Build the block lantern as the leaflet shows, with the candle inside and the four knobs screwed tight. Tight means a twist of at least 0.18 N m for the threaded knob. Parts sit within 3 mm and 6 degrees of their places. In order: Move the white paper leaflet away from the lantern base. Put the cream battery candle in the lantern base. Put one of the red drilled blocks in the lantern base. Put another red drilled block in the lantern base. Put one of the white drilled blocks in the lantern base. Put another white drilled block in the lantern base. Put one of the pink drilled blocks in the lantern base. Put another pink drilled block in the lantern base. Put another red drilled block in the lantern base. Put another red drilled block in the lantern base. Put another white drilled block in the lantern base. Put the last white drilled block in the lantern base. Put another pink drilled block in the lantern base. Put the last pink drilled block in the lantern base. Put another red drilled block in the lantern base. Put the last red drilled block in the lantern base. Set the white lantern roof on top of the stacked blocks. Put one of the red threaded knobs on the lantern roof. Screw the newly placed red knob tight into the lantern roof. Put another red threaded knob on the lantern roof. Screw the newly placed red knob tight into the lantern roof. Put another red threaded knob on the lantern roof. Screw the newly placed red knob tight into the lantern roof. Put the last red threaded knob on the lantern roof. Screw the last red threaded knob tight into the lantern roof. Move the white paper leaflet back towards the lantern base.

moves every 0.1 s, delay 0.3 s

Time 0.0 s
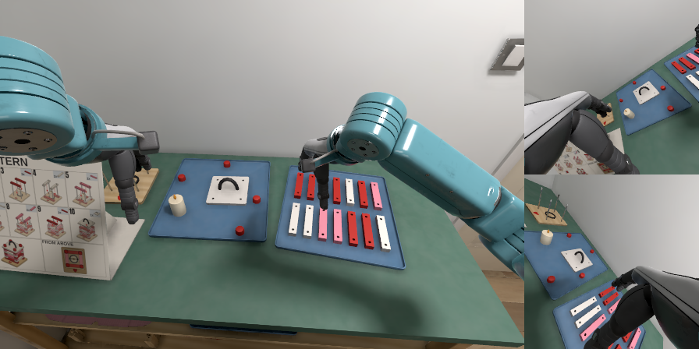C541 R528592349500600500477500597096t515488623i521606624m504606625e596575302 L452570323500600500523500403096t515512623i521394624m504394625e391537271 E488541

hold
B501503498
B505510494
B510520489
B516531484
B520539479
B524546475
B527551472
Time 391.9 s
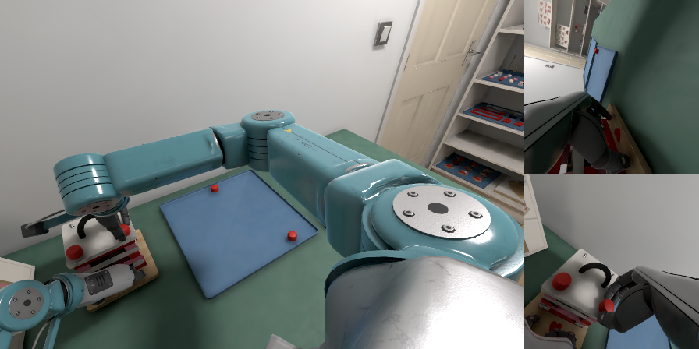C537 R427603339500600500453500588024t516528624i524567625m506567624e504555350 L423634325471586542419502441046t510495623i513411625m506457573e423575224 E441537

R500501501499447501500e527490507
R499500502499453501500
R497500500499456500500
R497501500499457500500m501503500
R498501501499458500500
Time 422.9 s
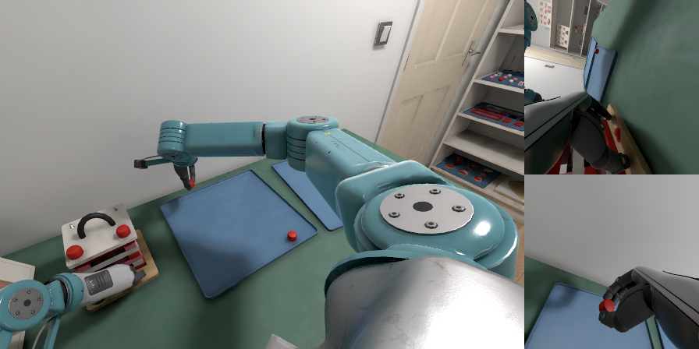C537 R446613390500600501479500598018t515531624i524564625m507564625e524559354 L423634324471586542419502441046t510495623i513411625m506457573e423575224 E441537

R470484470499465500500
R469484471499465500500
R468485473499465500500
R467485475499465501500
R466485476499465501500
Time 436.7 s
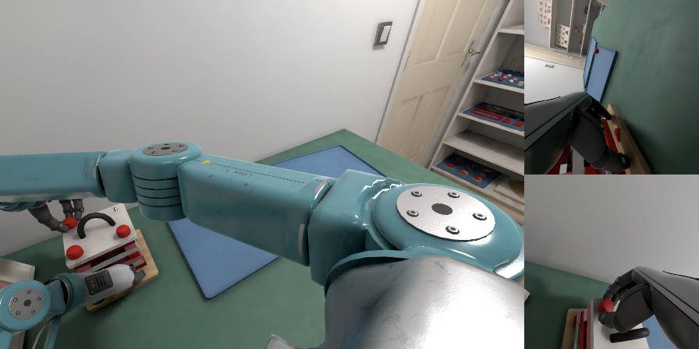C537 R395603344500600500497500600019t515530624i524563625m507564625e469554320 L423634324471586542419502441046t510495623i513411625m506457573e423575224 E441537

Rt502504499
Rt501502500i500499500m500499500
R499501501500498500500t500499500i500501500m500501500
R498501501500482500500t500499500
R499502501500464500500t500498500i500502500m500502500e529504538
R501502501499453499500t500498500i500503500m500502500
R501501501499447499500t500497500m500503500
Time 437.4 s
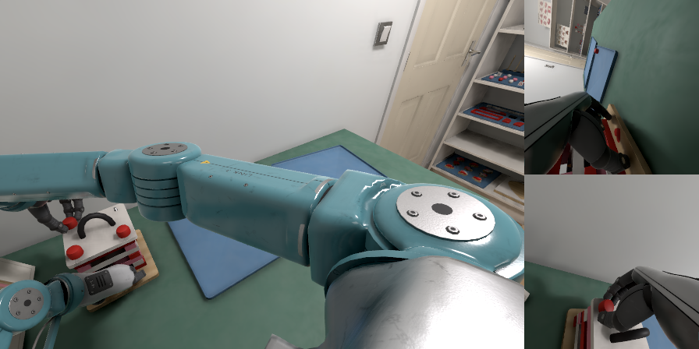C537 R395603344500600500496500600021t516529625i524564625m507565625e469554320 L423634325471586542419502441046t510495623i513411625m506457573e423575224 E441537

R500501501499444500500m500502500
R501501501499444500500i500501500e530500524
R500501501499447501500
R499500502499452501500e509498507
R499500502499456501500t499502500i500499500m500499500
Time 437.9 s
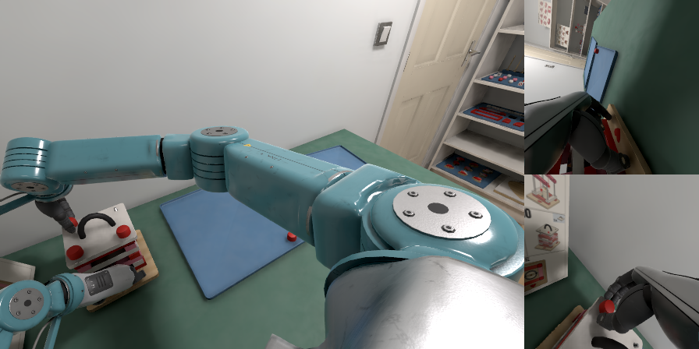C537 R395603344501600500423501564027t516525625i524567625m507568625e486556338 L423634325471586542419502441046t510495623i513411625m506457573e423575224 E441537

R499500503499462500500
R499501502499467500500t500506498i500498499m500497499
R499501501500470500500t500504500i500497500m500497500
R499501501500472500500t500504500i500499500m500498500
R499501500500488500500t500507498i500497499m500497499
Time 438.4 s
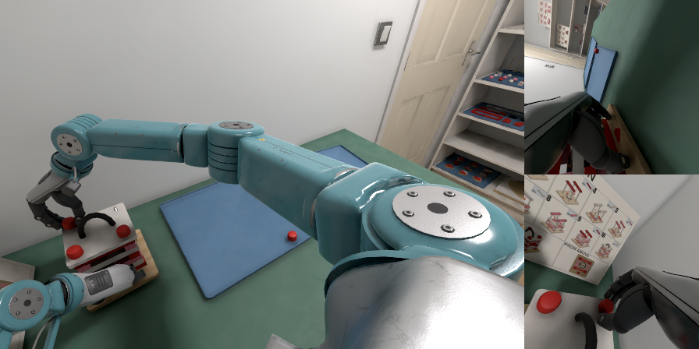C537 R395603344501600500400501491027t515526625i524567625m507568625e489556341 L423634325471586542419502441046t510495623i513411625m506457573e423575224 E441537

R499501500500510500500t501512496i499495498m499496498
R500501501501524500500
R499501500500529500500t502511497i499495499m500496499e523500519
R499501500500533500500
R499501500500538500500m500497499e512502508
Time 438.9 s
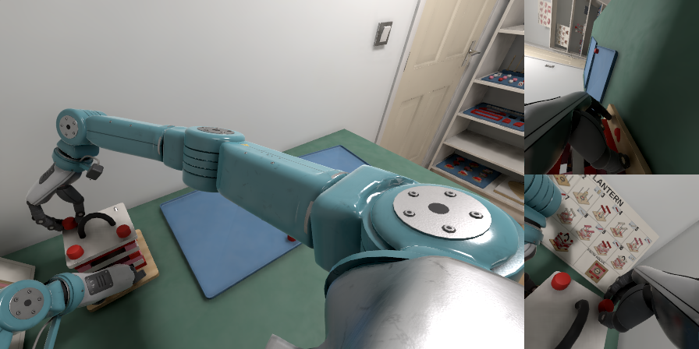C537 R395603345501600500409501459019t515530624i524564624m506564624e483555336 L423634325471586542419502441046t510495623i513411625m506457573e423575224 E441537

R499501500500542500500e504509500
R499501500499546500500
R498501500500550500500
R498501500500554500500
R498500500500557500500e466496471
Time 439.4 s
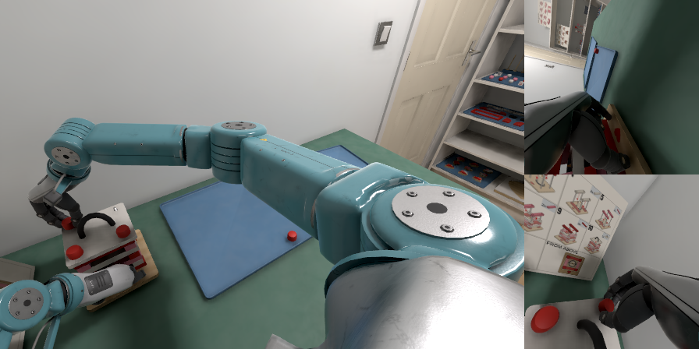C537 R395603344501600500402501521018t514531624i523564625m506563624e491557342 L423634324471586542419502441046t510495623i513411625m506457573e423575224 E441537

R498500500501555500500
R498500501501551499500
R498500501500531499500t502506499i500498500m500499500
R499500501500494499500t501501500i500501500m500499500
R500501501500465500500t501499500i500501500m500501500e527503533
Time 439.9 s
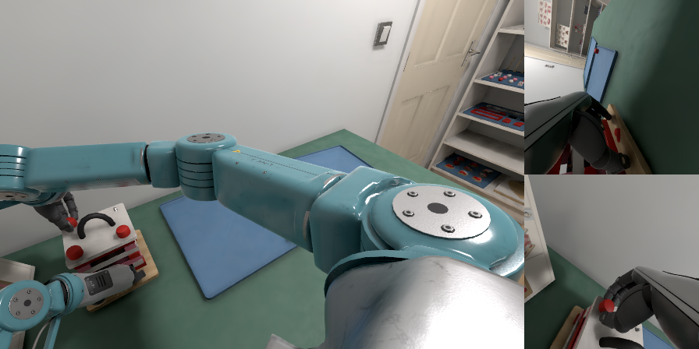C537 R395603344500600499461500592018t513530624i523564625m506563624e478556330 L422634325471586542419502441046t510495623i513411625m506457573e423575224 E441537

R501501501500450500500t501499500i500502500m500501500
R501501501499445499500t500499500i500502500m500502500
R500501501499443499500
R500502502499443500500e524498520
R500501502499448500500
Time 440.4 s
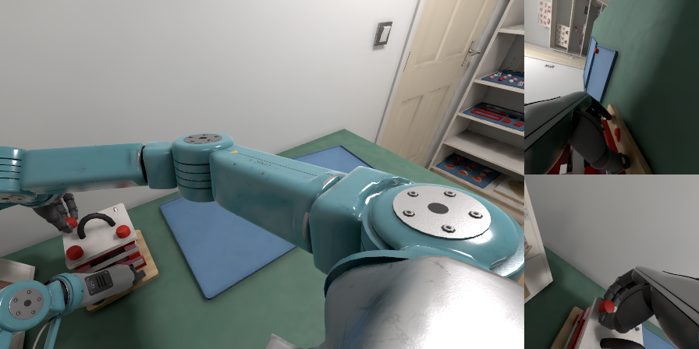C537 R395603344500600500447500585022t514528624i523565625m506564625e481557334 L422634325471586542419502441046t510495623i513411625m506457573e423575224 E441537

R500500503499454500500i500499500
R500501502499459500500t501503501i500498501m501498501
R500501502499465500500t502503499i500501500m501500500
R499501501500469500500t502508498i500498499m500497499
R499501501500471500500t502513496i500495498m500495498
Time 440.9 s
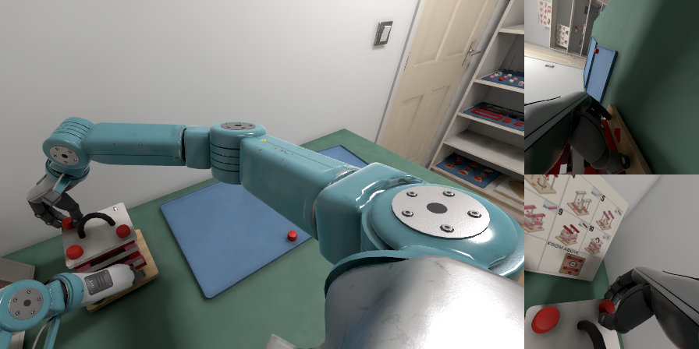C537 R395603344501600500400501505024t514527624i523566625m506566625e490556342 L423634324471586542419502441046t510495623i513411625m506457573e423575224 E441537

R499501501500480501500t501513497i500494499m499494498
R499500501500501500500t500512497i499494499
R499500500500520500500m500496499
R499500500500528500500e524502519
R499501500500530500500
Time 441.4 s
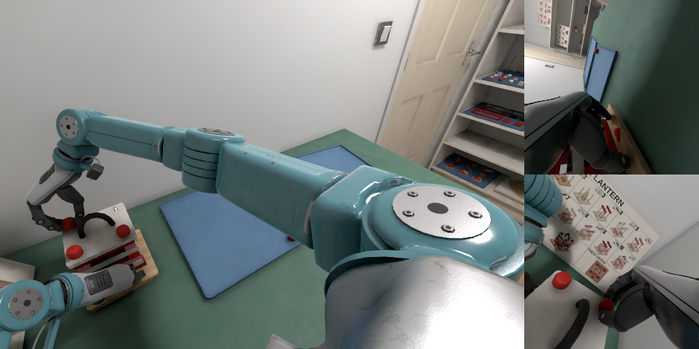C537 R395603344501600500411500455019t516531624i524565625m506564624e481555334 L423634324471586542419502441046t510495623i513411625m506457573e423575224 E441537

R499501500500535500500
R499501500500540500500
R499501500500545500500t502510497i500496499m500497499
R499501500500549500500
R498501500500553500500t502509498
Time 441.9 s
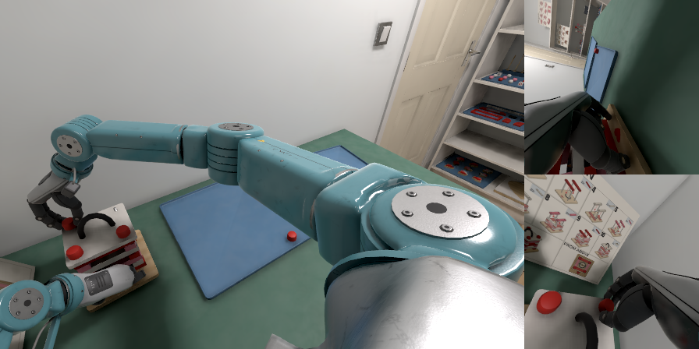C537 R395603344501600500400501500018t514531624i523564625m506563625e490556342 L422634325471586542419502441046t510495623i513411625m506457573e423575224 E441537

R498501501500556500500i499497499
R498500501500555500500
R498500501501552499500m500498499
R499501501501544499500t503507499i500499500
R499501501500510499500t501503499m500499500
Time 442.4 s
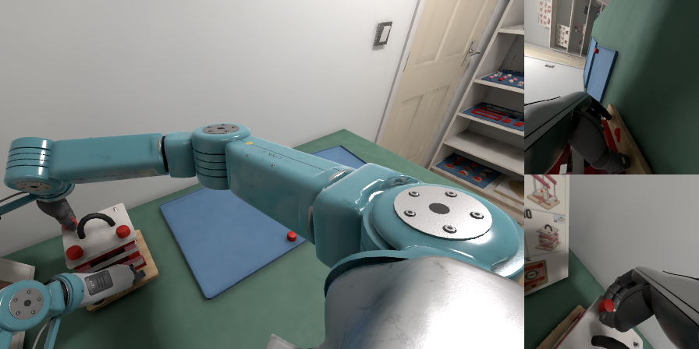C537 R395603344500600499438501578018t513530624i524564625m507563625e483555336 L422634325471586542419502441046t510495623i513411625m506457573e423575224 E441537

R500500501500474499500t501500500i500501500m500501500e520501525
R500501502500454500500t501499500i500501500m500501500
R501501501499446500500t500499500i500502500m500502500
R501502501499444499500t499498500i500503500m500502500
R501501502499444499500i500501500e527499522
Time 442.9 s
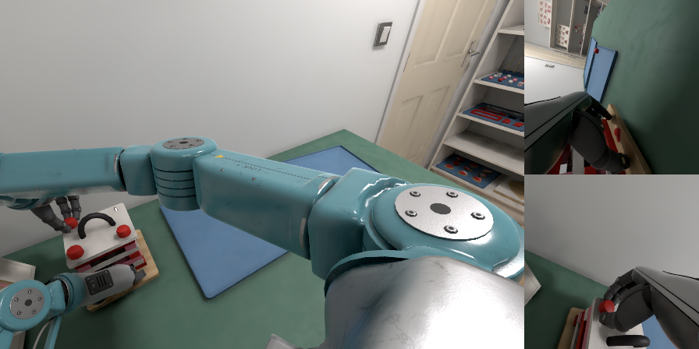C537 R395603344500600500478500598020t513529624i524564625m506564625e475555328 L423634325471586542419502441046t510495623i513411625m506457573e423575224 E441537

R500501502499447500500
R500500502499452501500t500498500m500501500e508498506
R500501502499456501500t502503500i500500501m500499501
R499500503499462500500i500502500m500500501
R499502501499468500500t502507499i500499500m500498500
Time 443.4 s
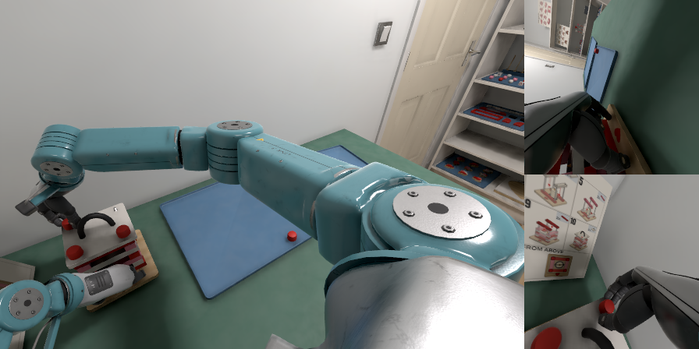C537 R395603344501600500404501529025t513527625i524566625m506567625e490556342 L423634325471586542419502441046t510495623i513411625m506457573e423575224 E441537

R499501501500471500500t501502500i500497500m500497500
R499501502500473500500t501505499i500497500m500497499
R499500501500490500500t501509498i499496499m500496498
R500501500500512500500t501512496i499495498m500495497
R500501501500525500500t500511497m500497499
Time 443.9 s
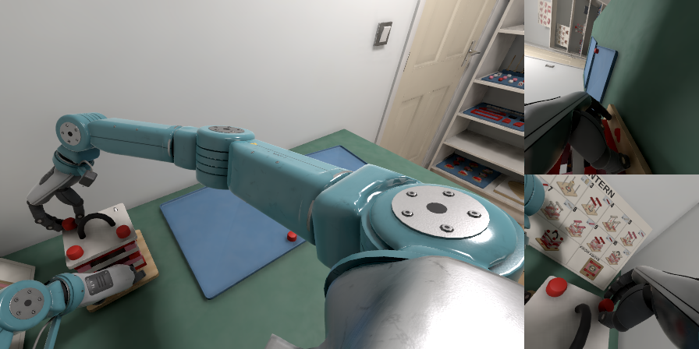C537 R395603345500600500407500463021t515530624i524566625m506565625e484556337 L422634325471586542419502441046t510495623i513411625m506457573e423575224 E441537

R500501500500529500500t501511497i500495499m500496499e522500519
R499500500500533500500t501511497i499494499m500495499
R499501500500538500500t502512497e511502508
R499501500500542500500t503511497e502508500
R499501500500547500500t503510498i499496499m499497499
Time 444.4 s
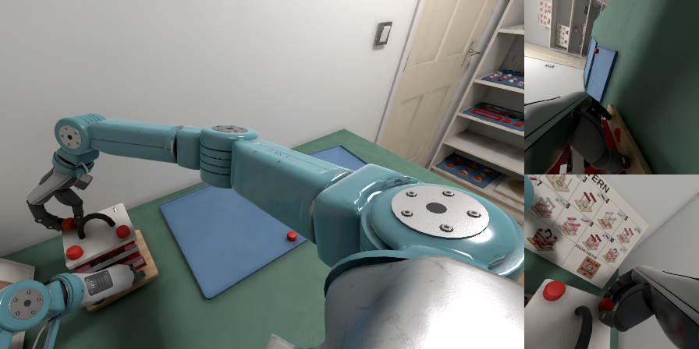C537 R395603345501600500402501480018t514531624i524565625m507564625e488556340 L422634325471586542419502441046t510495623i513411625m506457573e423575224 E441537

R499501500500551500500t503507498i500497499m499498499
R498501500500554500500t502506498
R498501500500556500500t502505499i500498500m500499500
R498500500500555500500e461493463
R498500501500551499500t503510498i499497500m500498500
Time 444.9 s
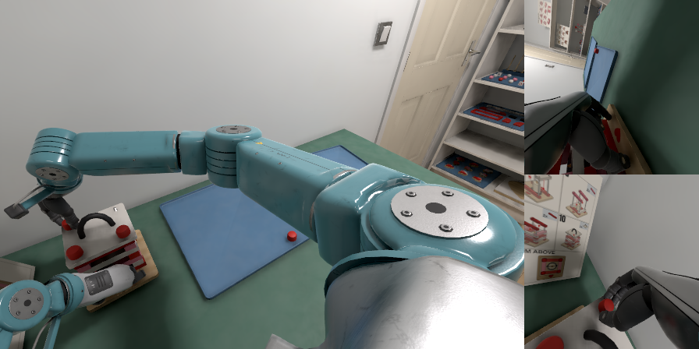C537 R395603344501600500417501556018t514531624i524565625m506563625e488557340 L422634325471586542419502441046t510495623i513411625m506457573e423575224 E441537

R499500501501538499500t503509498i499497499
R500501500501519499500t504507498i499499499m500499499
R500501501500506499500t504505499m501500500
Rt503503499i500499500
Rt502506499
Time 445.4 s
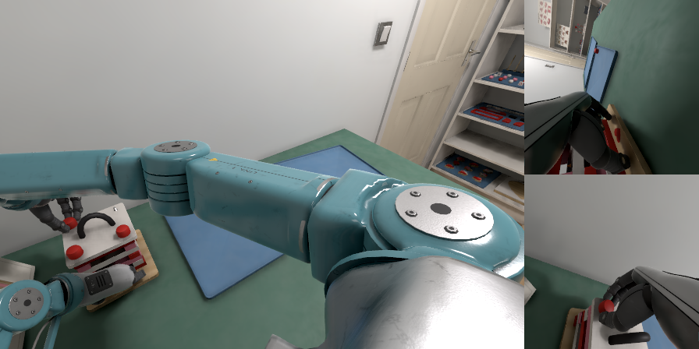C537 R395603344500600500492500600019t513530624i524564625m506563625e470554321 L423634325471586542419502441046t510495623i513411625m506457573e423575224 E441537

Rt502509498i500497499m500498499
hold
Rt501504499i500499500m500499500
Rt500499500i500500501m500500501
Rt500498500i500501500m500501500
Rt500498500i500502500m500502500
R499502500t501498500i500503500m500503500
Rt501498500i500504500m500504500
Ri500502500
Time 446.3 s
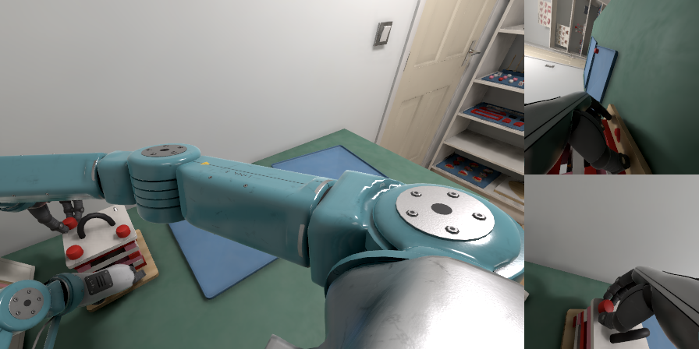C537 R395603344500600500497500600021t514528624i524565626m507564626e469554319 L423634325471586542419502441046t510495623i513411625m506457573e423575224 E441537

hold
hold
hold
R500501501500490500500
R500501501500471500500
R501501502499457500500
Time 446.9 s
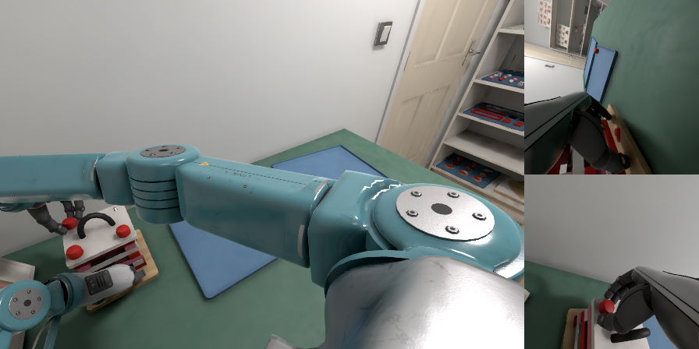C537 R395603344501600500497500600028t515526624i524568625m507568625e469554319 L423634325471586542419502441046t510495623i513411625m506457573e423575224 E441537

R501501501499449500500e539504541
R500501501499444500500
R500501501499443500500
R500501501499444500500e523499518
R499500502499449501500
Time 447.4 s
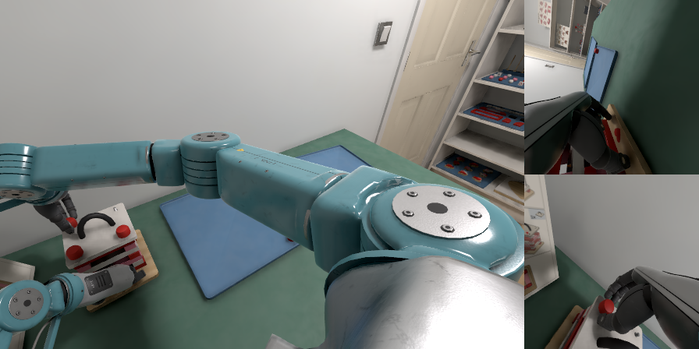C537 R395604344501600500437500577028t515526624i524568625m507568625e481557334 L422634325471586542419502441046t510495623i513411625m506457573e423575224 E441537

R498499503499455501500
R499500502499460501500t500504500i500495500m500495500
R499501501499465500500t501505499i500498499m500498499
R499501501499469500500t500502500i500499500m500498500
R499501501500471500500t500502500i500499500m500499500
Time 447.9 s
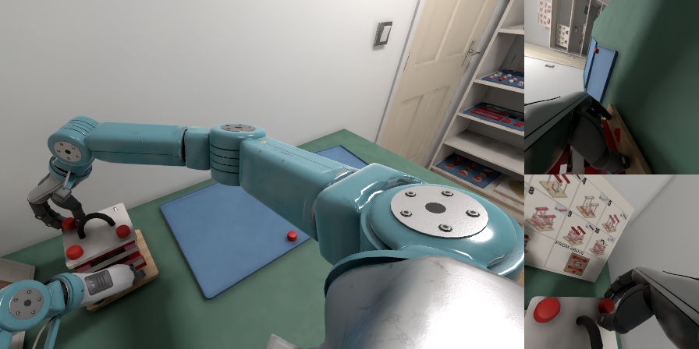C537 R395603344501600500400501496028t515526624i524568625m507568625e490557341 L422634325471586542419502441046t510495623i513411625m506457573e423575224 E441537

R499500501500482500500t500506499i499497500m500496499
R499501501501504500500t501511497i499494499m500494498
R499501501501521500500t501513496i499494498e523504520
R500501501500528500500t501513496i500494498m499495498
R500501500500531500500t501512497
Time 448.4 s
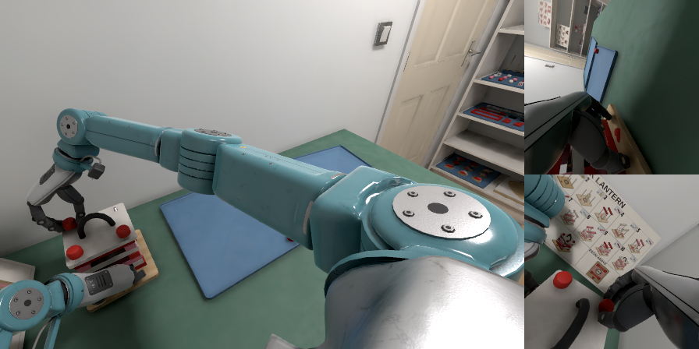C537 R395603345501600499411500454020t515529624i524565625m507564625e480555333 L423634325471586542419502441046t510495623i513411625m506457573e423575224 E441537

R499501500500536500500i499494499
R499501500500541500500e507501504
R499501500499545500500
R499501500499549500500t501510497i499495499m500496499
R499501500500553500500t502509498i499496499
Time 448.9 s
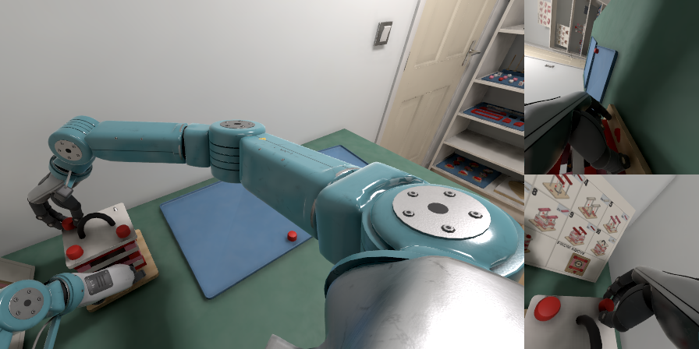C537 R395603344501600500400501509018t515530624i524564625m506564625e490555342 L422634325471586542419502441046t510495623i513411625m506457573e423575224 E441537

R498501501501556500500t502508498m500497499
R498501501501555500500t502507498i500497499e462495466
R499501501500552500500t502506498i500498499m500498499
R499501501500541499500t501504499i500499500m500499500
R500501501500506499500t500501500i499500500
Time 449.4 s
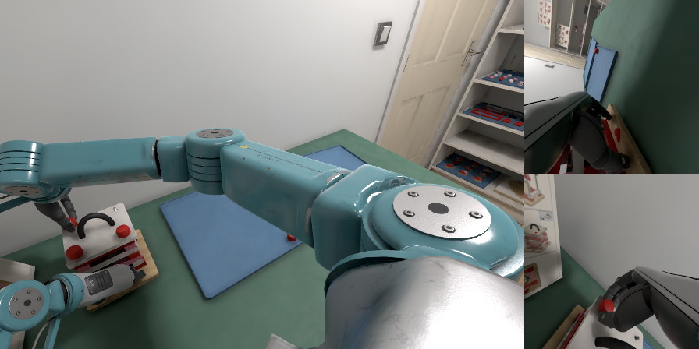C537 R395603344500600499448501585019t514530624i523563625m506563625e483556336 L422634325471586542419502441046t510495623i513411625m506457573e423575224 E441537

R500501501500472499500t500499500i500501500m500501500
R501501501500453500500i500502500e536503540
R501501501500446500500t499498500i500503500m500502500
R501502501499443500500t499498500i500503500m500503500
R500502501499444499500i500503500e527500521
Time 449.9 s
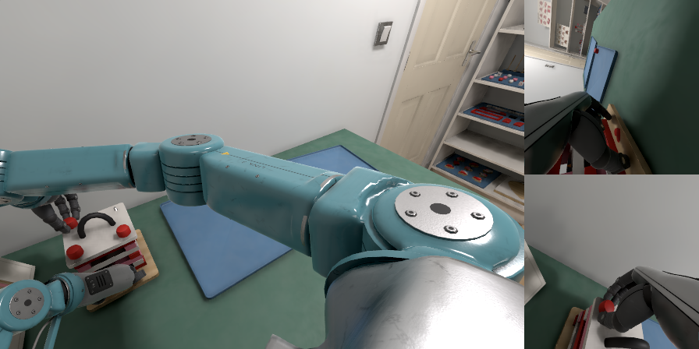C537 R395603344500600500461500592021t516528624i523564625m506564625e476555328 L423634324471586542419502441046t510495623i513411625m506457573e422575224 E441537

R499500501499448500500
R499500501499453501500m500501500
R499501501499456501500t500503500i500499500m501499500
R499501502499462500500i501500500m501500500
R499501501499468500500t501507499i500498500m500498500
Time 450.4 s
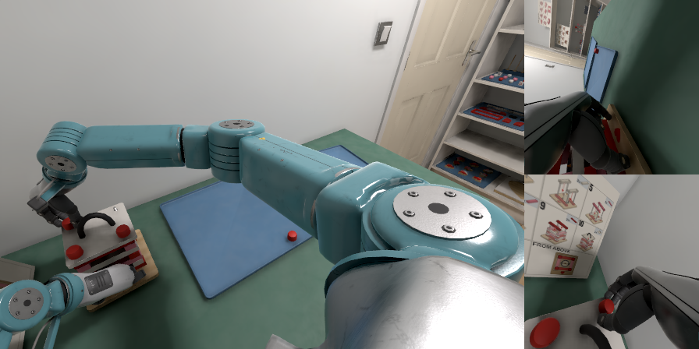C537 R395603344501600501402501519027t515526624i524568625m506567625e490555342 L423634325471586542419502441046t510495623i513411625m506457573e423575224 E441537

R499501501500471500500t500503500i500497500m500497500
R499501502500474500500t500503499i500499500m500499500
R499500501500492500500t501507498i499498499m500498499
R499500500500514500500t501512496i499496498m500496498e516501514
R500501501500526500500i499496499
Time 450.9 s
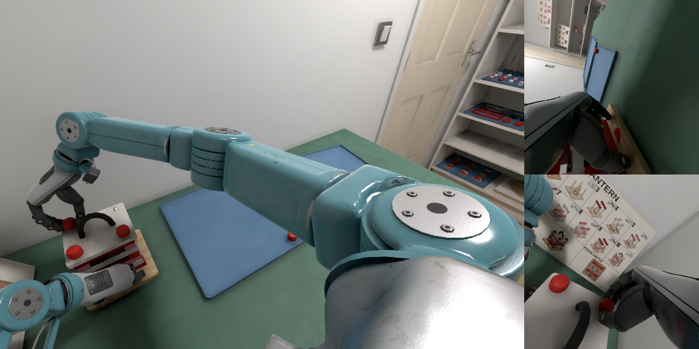C537 R395603345501600500407501462022t515529624i524566625m506566625e484556337 L423634324471586542419502441046t510495623i513411625m506457573e422575224 E441537

R500500499500529500500i500495499
R499500499500533500500
R499501499500539500500t502510498e510504506
R499500500500543500500
R498500500500547500500m499496499
